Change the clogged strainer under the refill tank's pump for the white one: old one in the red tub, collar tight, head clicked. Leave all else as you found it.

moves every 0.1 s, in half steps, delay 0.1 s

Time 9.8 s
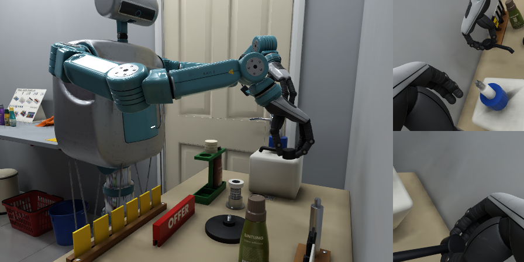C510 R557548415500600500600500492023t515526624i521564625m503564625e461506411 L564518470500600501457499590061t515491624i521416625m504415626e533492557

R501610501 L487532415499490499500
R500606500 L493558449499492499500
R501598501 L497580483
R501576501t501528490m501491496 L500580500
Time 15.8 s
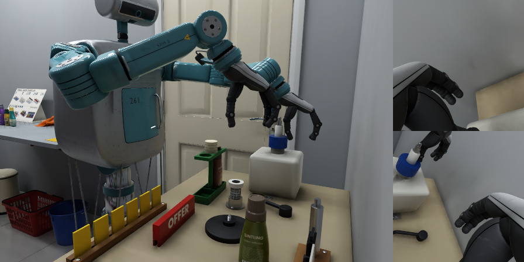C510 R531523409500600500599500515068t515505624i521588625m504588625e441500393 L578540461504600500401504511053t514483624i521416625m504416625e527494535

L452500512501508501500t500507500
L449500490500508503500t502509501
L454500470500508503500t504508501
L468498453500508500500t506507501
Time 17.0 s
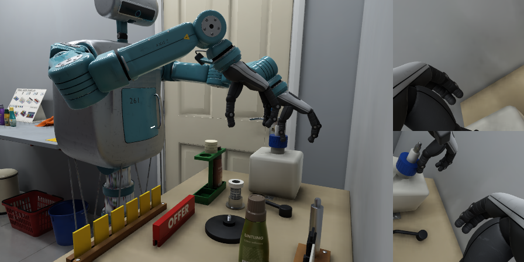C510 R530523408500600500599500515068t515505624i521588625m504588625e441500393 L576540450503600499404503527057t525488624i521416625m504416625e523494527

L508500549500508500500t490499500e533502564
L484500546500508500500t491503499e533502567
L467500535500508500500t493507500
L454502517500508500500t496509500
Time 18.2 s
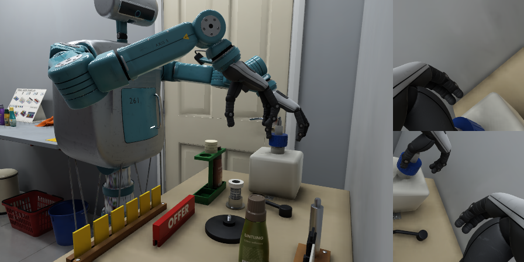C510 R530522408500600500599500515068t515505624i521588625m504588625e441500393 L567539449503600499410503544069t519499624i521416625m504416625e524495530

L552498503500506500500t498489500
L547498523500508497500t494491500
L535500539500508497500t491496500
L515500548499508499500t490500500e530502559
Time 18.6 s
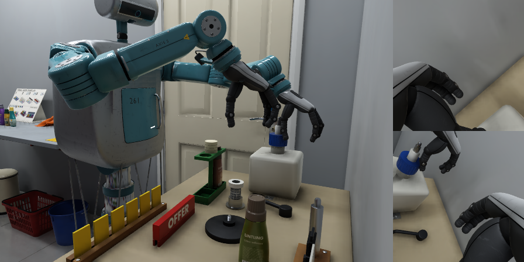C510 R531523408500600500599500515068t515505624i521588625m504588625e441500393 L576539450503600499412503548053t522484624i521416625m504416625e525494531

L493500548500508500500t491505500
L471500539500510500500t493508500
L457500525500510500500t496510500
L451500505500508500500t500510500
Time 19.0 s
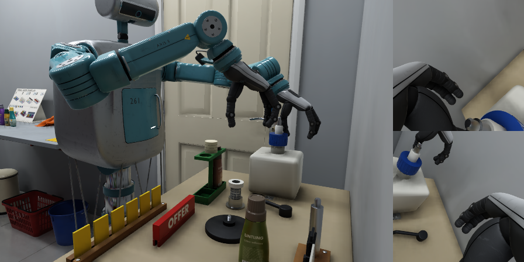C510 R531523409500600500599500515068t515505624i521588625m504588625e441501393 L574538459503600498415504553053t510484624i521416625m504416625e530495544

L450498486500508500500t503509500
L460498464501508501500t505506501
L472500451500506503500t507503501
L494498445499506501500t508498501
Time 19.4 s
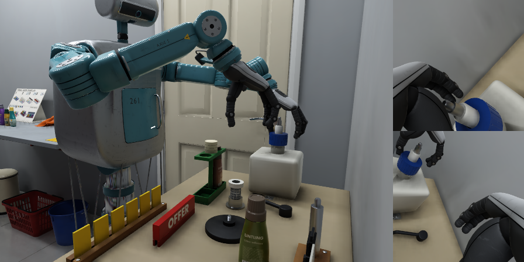C510 R531522409500600499599500515068t515505624i521588625m504588625e441501393 L565538456503600499418503558067t508498623i521416625m504416625e529496541

L510500446499506499500t508493501
L516500457t505490501
L511500471t501490500
L502500480500502500500t499493500
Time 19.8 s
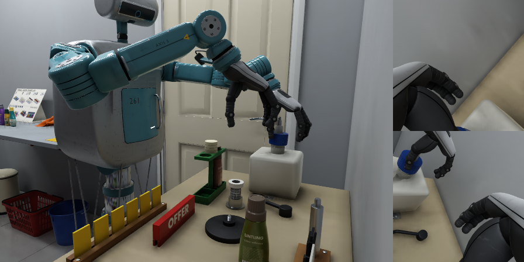C510 R531523408500600500599500515068t515505624i521588625m504588625e441501393 L566538446503600498420503560063t519493625i521416625m504416625e525495532

L498496487t498497500
L496482502500510500500t497500500
L495470517500518500500t498502500
L495476531500526500500t498502500e524488545
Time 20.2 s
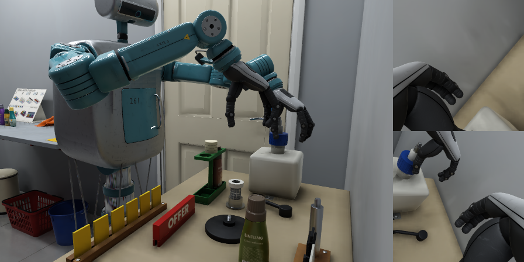C510 R531523408500600500599500515068t515505624i521588625m504588625e441501393 L565536445502600498423503564058t516489624i521416625m504416625e526494533

L494490538501530501500t499501500e522498552
L491498541503532503500e518512550
L492500540503532503500
L494502538503530503500t498500500
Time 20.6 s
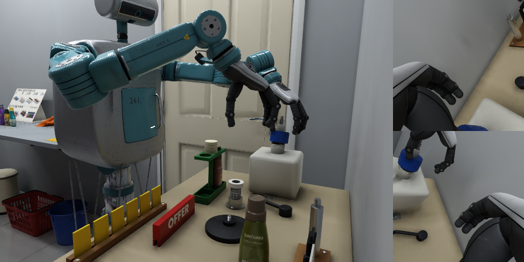C510 R530522409500600500599500515068t515505624i521588625m504588625e441500393 L563533453501600499439501579060t516491624i521416625m504416625e530495544

L494500533501526501500
L495500520501516501500
hold
hold
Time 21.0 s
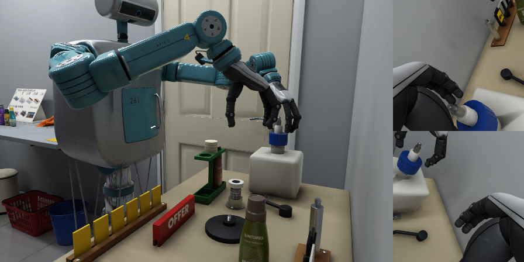C510 R531522409500600500599500515068t515505624i521588625m504588625e441500393 L562533458501600500452500588060t515491624i521416625m504416625e531496549

hold
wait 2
L499500499t500495500i500505500m500505500
L499500499499500501500
L499500499t500495500i500505500m500505500
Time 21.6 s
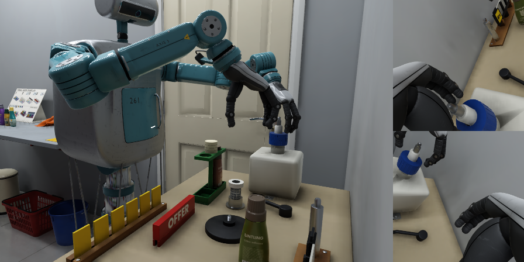C510 R531523409500600500599500515068t515505624i521588625m504588625e441500393 L562533458500600500452500588055t515489624i521418626m504418626e531496548

Lt500496500i500505500m500505500
Lt500496500i500505500m500505500
Lt500496500i500505500m500505500
Lt500496500i500506500m500506500
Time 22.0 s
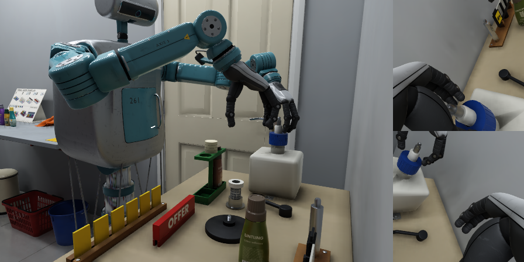C510 R531522409500600500599500515068t515505624i521588625m504588625e441500393 L562533458500600500452500588044t515484624i521425626m504425626e531496548

Lt500496500i500506500m500506500
Lt500496500i500506500m500506500
Lt500496500i500506500m500506500
Lt500495500i500506500m500506500
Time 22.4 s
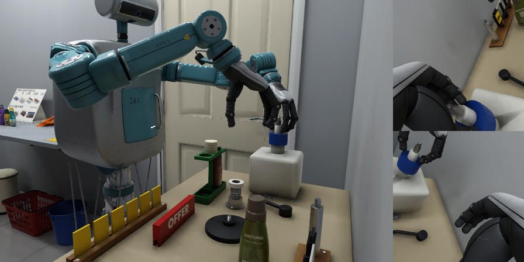C510 R531522409500600500599500515068t515505624i521588625m504588625e441500393 L562533458500600500452500588032t515479625i521432626m504432626e531496548

Lt500495500i500506500m500506500
Lt500495500i500506500m500506500
Lt500495500i500506500m500506500
Lt500495500i500501500m500506500
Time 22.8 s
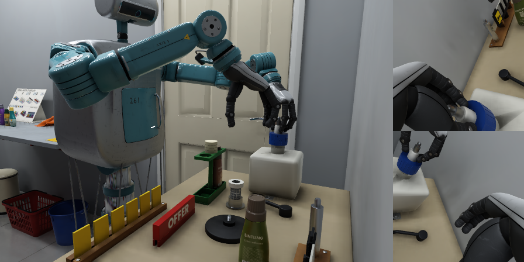C510 R531523409500600500599500515068t515505624i521588625m504588625e441500393 L562533458500600500452500588020t515473625i521438626m504439626e531496548

Lt500499499i500503499m500501499
Lt501490497i500508497m501503498
L500500500t501482494i499514495m501506496
L500496500t502479494i499515495m501507497
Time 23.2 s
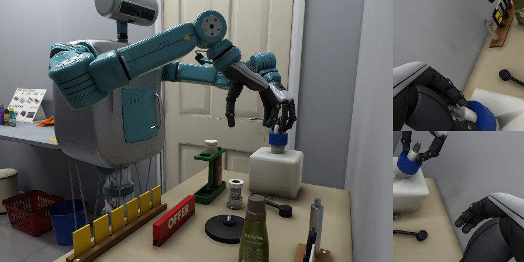C510 R531523409500600500599500515068t515505624i521588625m504588625e441500393 L562533458500600500452500588016t515472624i521440626m504441625e531496548

L500490500m500507497
L500486500500498500500t502479493i499515494
L500484500500496500500m500507497
L500486500500488500500t502479493i499516494
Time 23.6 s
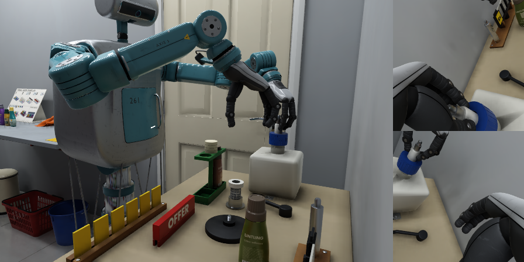C510 R531522409500600500599500515068t515505624i521588625m504588625e441500393 L562531458500600500451500587015t515471624i521440626m504442625e531495548

L500490500500478500500t502478493m501507497
L500492500500468500500t502477492
L499492499500462500500t503477492
L499492499501458499500
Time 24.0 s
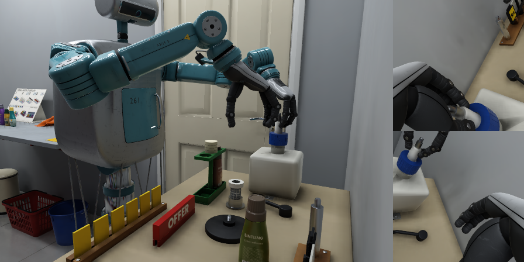C510 R531523409500600500599500515068t515505624i521588625m504588625e441500393 L562530458499600500436500577015t514471624i522441626m504441626e531494547

L500492500501460499500
L500492500500472500500
L501488501500486500500
L500480500500504500500
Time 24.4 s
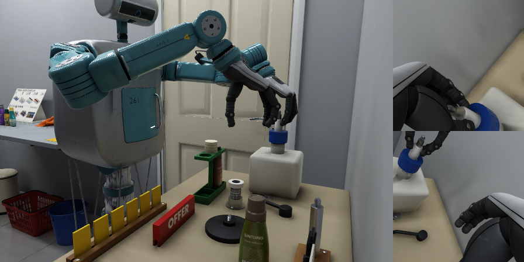C510 R531523409500600500599500515068t515505624i521588625m504588625e441500393 L562528458500600500420500560015t514471624i522441626m504441625e530492544

L500472500500518500500
L500462500500526500500
L499460501500530500500
L499464501500526500500t505477492m500509496e503478508
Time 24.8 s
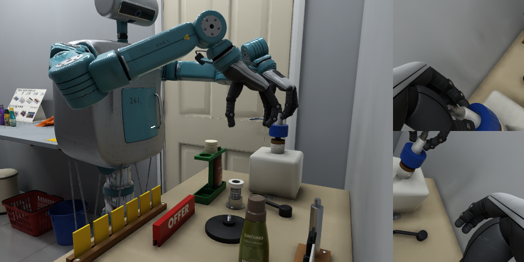C510 R531523409500600500599500515068t515505624i521588625m504588625e441500393 L562522458500600500428500570015t514471624i522441626m504441625e531489545

L501472501500520500500
L500484500500512500500
hold
hold
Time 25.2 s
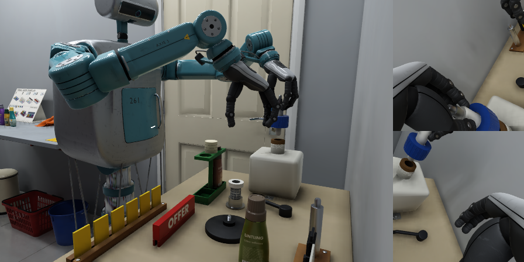C510 R531523409500600500599500515068t515505624i521588625m504588625e441500393 L562517458500600500438500578014t517471624i522440626m504442625e531487546

hold
L500500500
hold
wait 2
R516502524t500499500i500501500m500501500 L505498524500508500500
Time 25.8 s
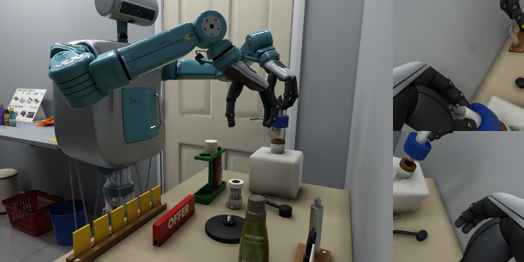C510 R531523409500600500599500515068t515505624i521588625m504588625e441500393 L562517458500600500438500578014t517471624i522440626m504442625e531487546

R532504550500498500500 L510496554500514500500t501477492i498517493m501506497
R547504575500496500500 L519494582500520500500
R556506586500496500500 L522490596500524500500
R559506592500496500500 L521488600500526500500
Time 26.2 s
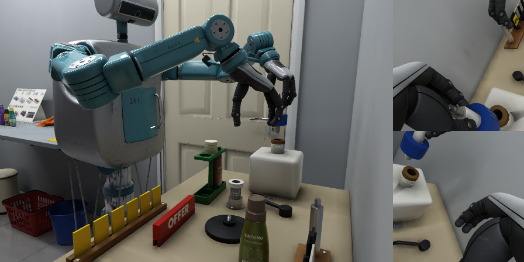C510 R538523420500600500599500517070t515504624i521589625m504589625e451501399 L565516470500600500447500585015t517471624i520440626m504442625e533489560

R559508592500494500500 L521490600501528501500
R560506593 L521490597501528501500
R560506593500496500500 L521490591500524503500e493498568
R557506591500494500500 L515492575501520501500
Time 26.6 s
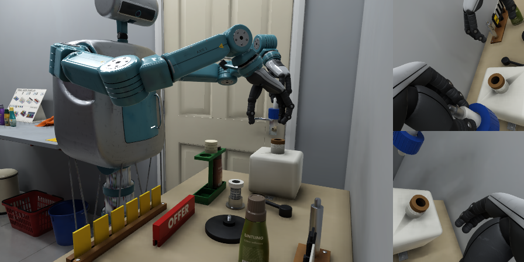C510 R550525440499600500598501520070t515504624i521589625m504589625e465499413 L569514491500600500465500594015t516471624i520440626m504442625e533490577

R554506582 L511494555500514500500
R544506567500496497500 L506498528500508500500
R532504550
R518502528e513488524
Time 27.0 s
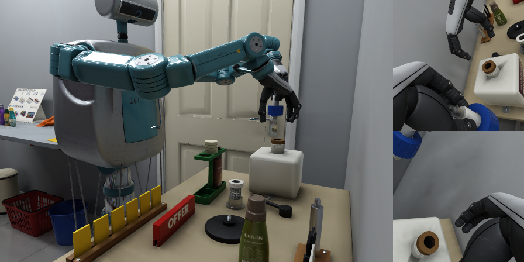C510 R561526456500600500597500523070t515504624i521589625m504589625e473497427 L571513501500600500473500596015t516471624i520440626m504442625e532490582

L499498499
hold
Lt500477492
R501504499t500504500i500497500m500497500
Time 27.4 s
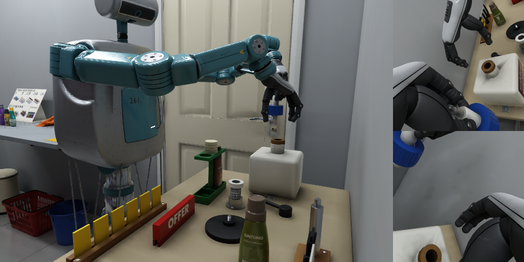C510 R562526459500600500597500523070t515504624i521589625m504589625e474496427 L571513501500600500473500596015t516471624i520440626m504442625e532490582

R501526499t500507500i500495500m500495500
R500548500
R500562500t500506500i500495500m500495500
R500562500t500505500i500495500m500495500
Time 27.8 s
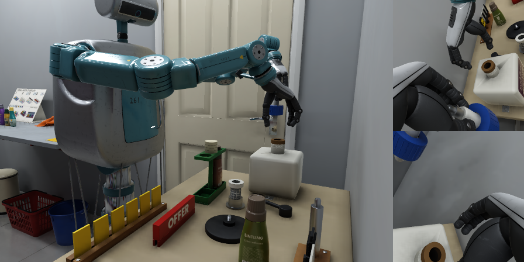C510 R562533459500600500597500523059t515510624i521584625m504585625e473500427 L571513501500600500473500596015t515471624i520440626m504442625e532490582

R499552499t500505500i501495500
R500536500t500504500i501495500m500495500
R500518500t500504500i500495500m500496500
Rt500503500i500495500m500496500
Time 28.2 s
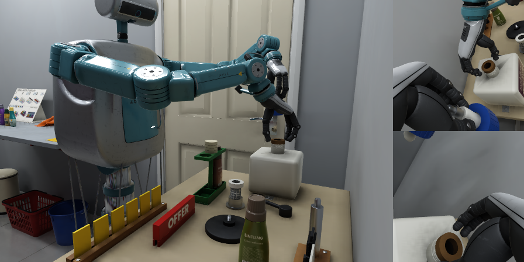C510 R562543458500600500597500523048t515516624i521578625m504579625e472505428 L571513501500600500473500596015t515471624i520440626m504442625e532490582

R500500500t500504500i500495500m500496500
Ri500495500m500496500
Rt500503500i500495500m500496500
Rt500503500i500495500m500496500
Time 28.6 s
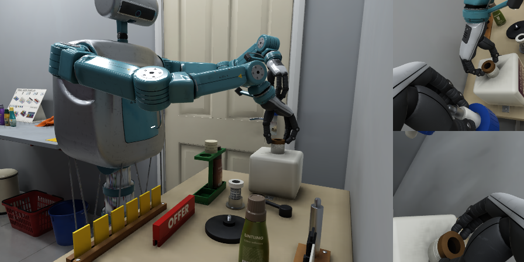C510 R562543458500600500597500523039t515519624i521572625m504574625e472505428 L571513501500600500473500596015t515471624i520440626m504442625e532490582

Rt500499500i499500500m500496500
Rm500496500
Ri500501500m500496501
Rm500499500
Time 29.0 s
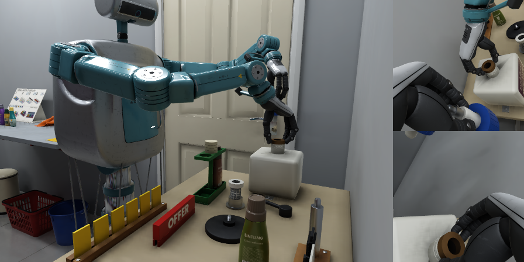C510 R562543458500600500597500523037t515518624i521572626m504569625e472505428 L571513501500600500473500596015t515471624i520440626m504442625e532490582

R500498500t500506499i500496499
R500494500t501511499i500493499m500499499
R500476500t501514498i500491498m500497499
R500456500
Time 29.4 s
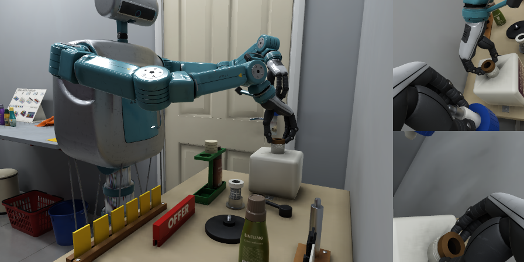C510 R562541458500600500597500523034t515521624i521570625m504569625e472504428 L571513501500600500473500596015t515471624i520440626m504442625e532490582

R500440500t500513498i500490498m500494499
R497434497m500494498
R488434483
R475440462500504500500t501513497i499492498
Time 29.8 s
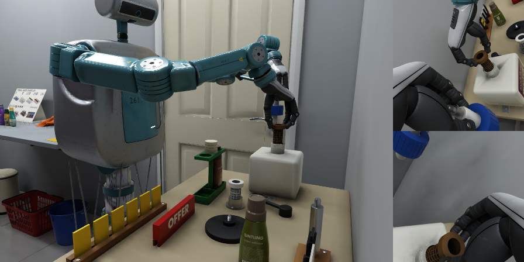C510 R562528457500600500597500523033t515521624i522568625m504568625e473497426 L571513501500600500473500596015t515471624i520440626m504442625e532490582

R457462437500512500500e469490437
R443484418501518501500e453502422
R436500408501522501500
R436502408500522500500
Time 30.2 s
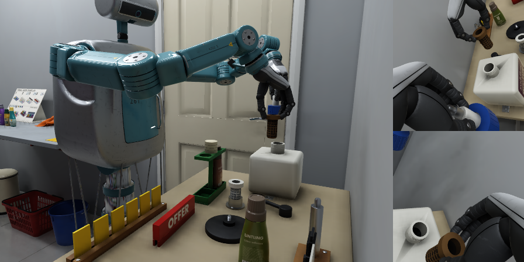C510 R551523441500600500599500512033t515521624i521568625m504568625e463498411 L571513501500600500473500596015t515471624i520440626m504442625e532490582

R436500408499522501500
R437500407500522503500
R437500407501522501500
R437500407500522500500
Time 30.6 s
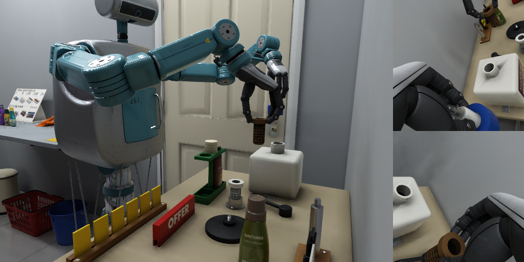C510 R537523421500600500600500495033t515521624i521568625m504568625e449501398 L571513501500600500473500596015t515471624i520440626m504442625e532490582

R436500408499522501500
R437500410500522503500e430494461
R438500408501522501500
R437500407500524500500
